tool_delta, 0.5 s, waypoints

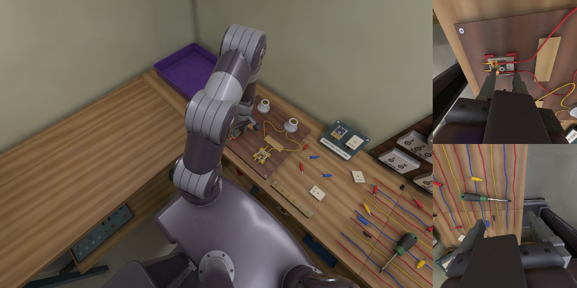R 589 572 -87, 1 100 0, -62 1 -79, 94. L 107 715 455, 0 100 -6, 88 3 47, 38. Base. Camera 744, 0 88 48, 100 0 0

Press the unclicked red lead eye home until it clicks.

R500500500500500500500 L500499509495500500499 B500501500
